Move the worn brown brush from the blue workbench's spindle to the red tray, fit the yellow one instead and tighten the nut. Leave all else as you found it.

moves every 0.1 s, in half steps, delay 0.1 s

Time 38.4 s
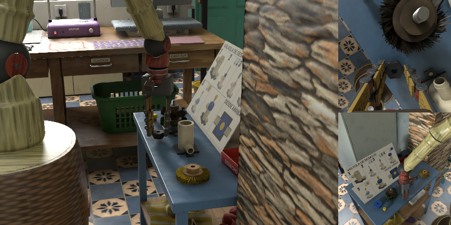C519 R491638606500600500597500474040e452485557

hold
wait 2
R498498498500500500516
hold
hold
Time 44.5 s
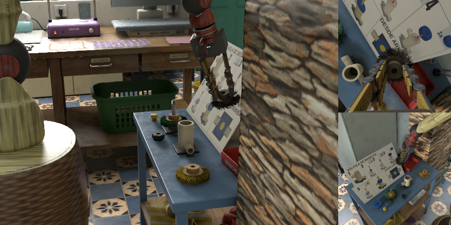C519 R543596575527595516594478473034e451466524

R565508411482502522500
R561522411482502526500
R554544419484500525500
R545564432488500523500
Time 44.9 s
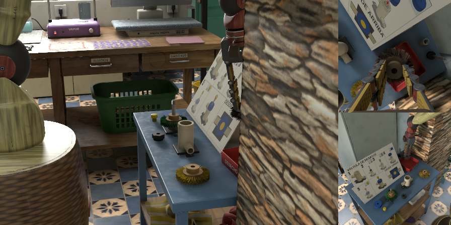C519 R556601558510599504596492474034e467474523

R528580452491500517500
R516584471495500510500
R505568486
R502544494
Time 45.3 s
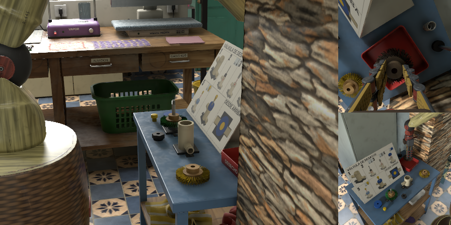C519 R561618551500600500597500474034e481485524

R498518496
R498504496500500500500
hold
hold
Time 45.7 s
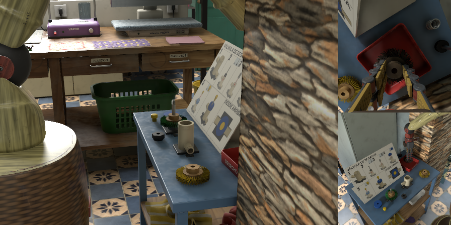C519 R561621550500600500597500474034e482487525

hold
hold
R498516498
R496536498
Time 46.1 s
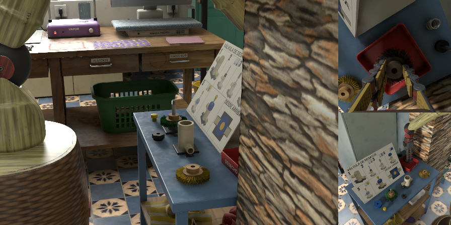C519 R561622550500600500597500474034e482487525

R496550498
R500544498
R498532498
R498516498
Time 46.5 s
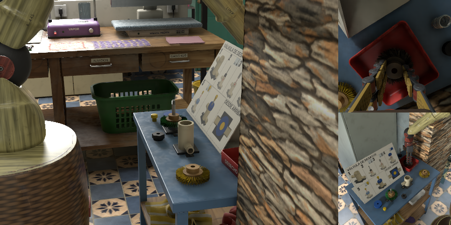C519 R561633550500600500597500474034e486493526

R498506498
hold
hold
R498496498500500500522
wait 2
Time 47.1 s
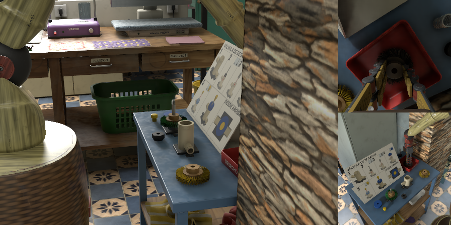C519 R561634550500600500597500474034e486493526

hold
hold
hold
hold
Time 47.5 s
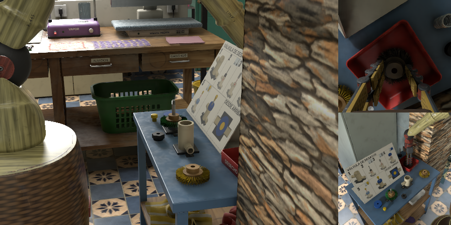C519 R561634550500600500597500474054e486493526

hold
hold
hold
R498476498
R496454496
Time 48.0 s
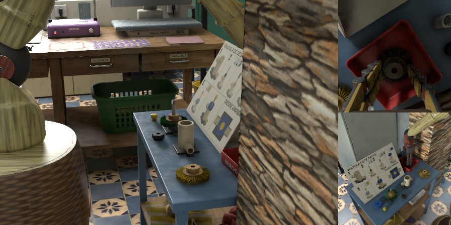C519 R560633550500600499597500474056e486493526

R483430493504500494500
R461422487505500488500
R432438479507500481500
R410464473506500479500
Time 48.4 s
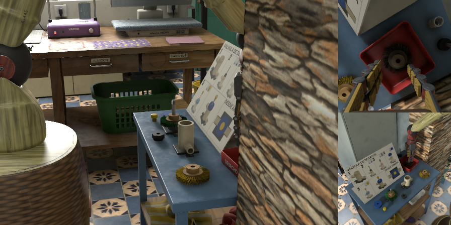C519 R553619548509600503596492474056e472479522

R397488470505500486500
R397494470
R395500470499500508500
R397502470495500518500
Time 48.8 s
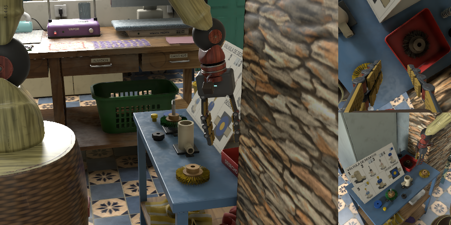C519 R531617542515599505596487474056e456470517

R410520473492500523500
R426540478492500523500
R455548486495500516500
R481538493
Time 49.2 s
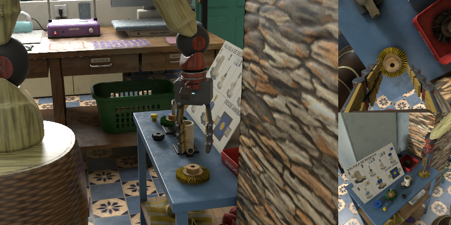C519 R516625538501600500597499474056e457471518

R496518496
hold
hold
hold
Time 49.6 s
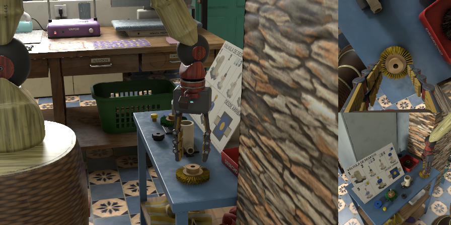C519 R515627538500600500597500474056e459472518

R502514496
R504532496
R502534496
R500524498
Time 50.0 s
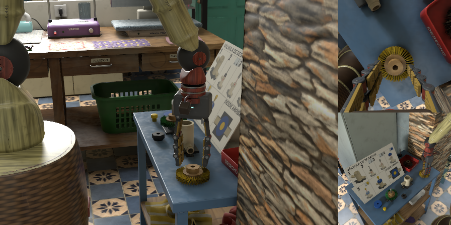C519 R516633538500600500597500474056e463476519

R498510498
hold
hold
R498496498500500500466
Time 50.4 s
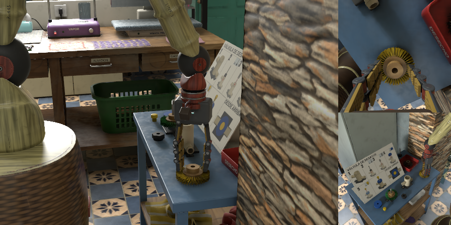C519 R516635538500600500597500474056e463477520

hold
hold
hold
hold
hold
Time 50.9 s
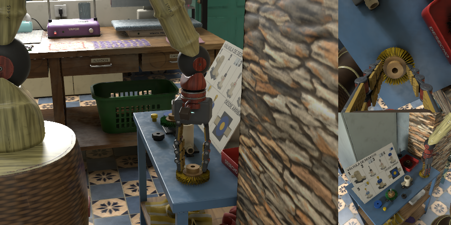C519 R516635538500600500597500474043e463477520

hold
hold
hold
hold
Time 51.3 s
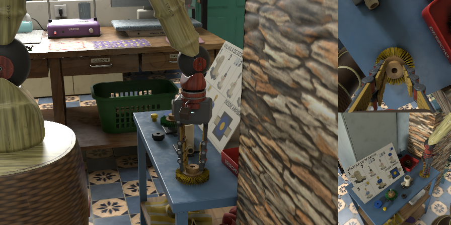C519 R516635538500600500597500474034e463477520

hold
hold
R500476498
R500452498
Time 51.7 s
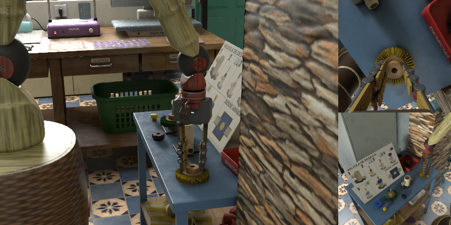C519 R516634538500600500597500474034e463476519

R498424504500500498500
R497408510502500496500
R496398524503500492500
R495398537505500490500
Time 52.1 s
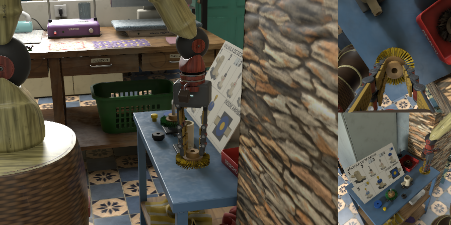C519 R516618539503600501597497474034e450466516

R492408555507500485500
R492418571511500483500
R489436585515500481500
R488450595517500481500
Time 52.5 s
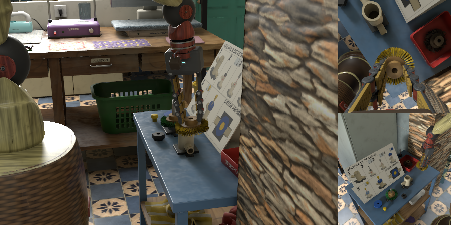C519 R514600553515599506596487474034e435459515

R486468601517498485500
R484480606517498489500
R485490608516498495500
R483494608510498499500
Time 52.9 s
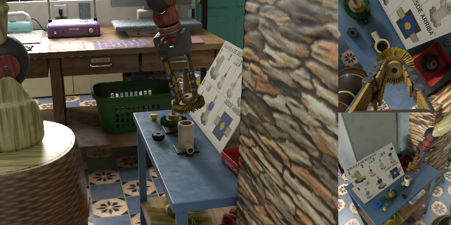C519 R511594575525595517594480472034e431459518

R483496608504498506500
R483498608501498512500
R482498606495498516500
R482498606491500519500
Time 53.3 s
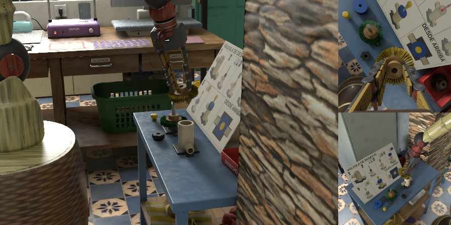C519 R508594598520596518595485473034e437462530

R482500606486500521500
R482506602482500522500
R485526585481500518500
R487548563485500513500
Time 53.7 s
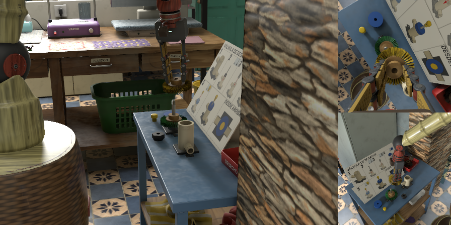C519 R505595620505600505597496474034e446471550

R491550533493500509500
R497538508
R498516496
R498502494
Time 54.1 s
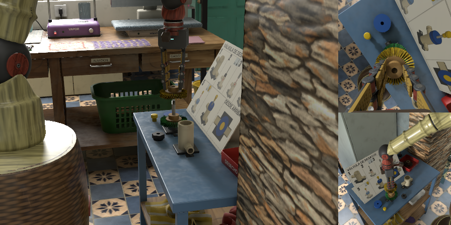C519 R504606627500600499597500474034e450478556

hold
hold
hold
hold
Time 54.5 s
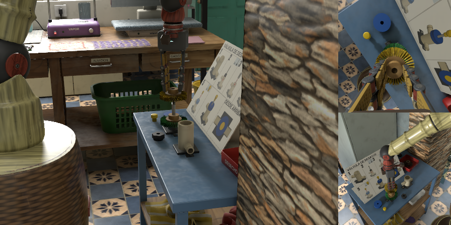C519 R504606627500600500597500474034e450478557

R498496496
R498500496
R500504498
R500506498
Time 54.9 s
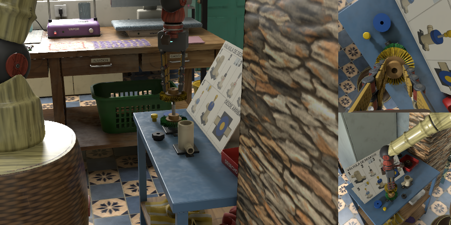C519 R504606626500600500597500474034e451478557

R498506498
R498506496
R498504496
hold
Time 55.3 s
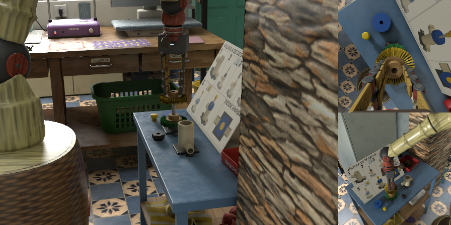C519 R504609627500600500597500474034e451479557

hold
hold
R498508498
R498524498
R498536498
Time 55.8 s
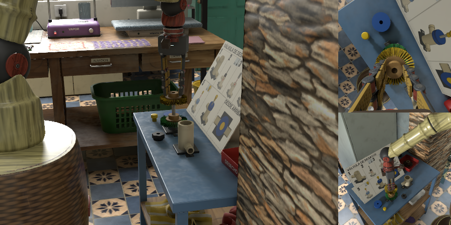C519 R504610626500600500597500474034e452481558

R498536498
R498528498
R498518496
R498510496
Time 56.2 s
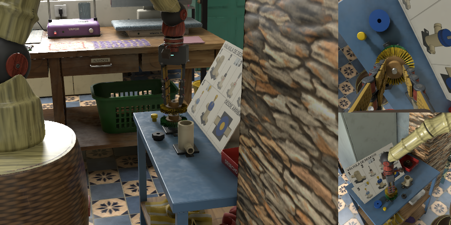C519 R504618627500600500597500474034e454484561

R498506496
R498502498
hold
hold
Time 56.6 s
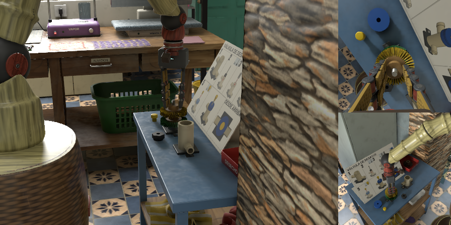C519 R504620627500600500597500474034e454485561

hold
R498496498500500500522
hold
hold
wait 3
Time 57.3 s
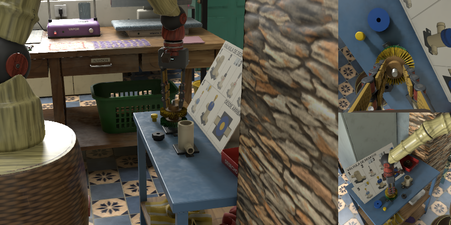C519 R504620627500600500597500474041e454485561

hold
R500496496
hold
hold
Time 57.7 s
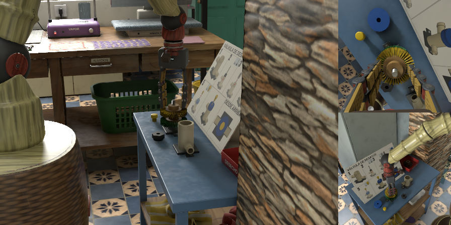C519 R504620627500600500597500474056e454485561

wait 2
R498476498
R498454498
R498424498
R493414489
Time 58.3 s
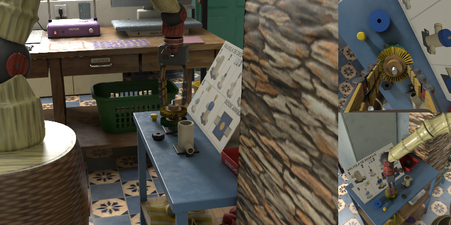C519 R504614627500600500597500474056e452480558

R477430462
R456466431
R445502414
R449526418
